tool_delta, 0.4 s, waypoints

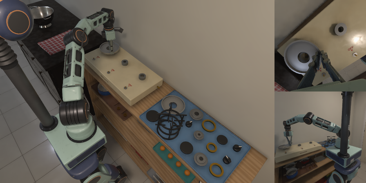R -183 844 1119, 0 100 -1, 31 -1 -95, 7. Base. Camera 980, 1 76 65, 100 -1 0

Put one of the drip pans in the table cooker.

R498499508500500500493 B500500500
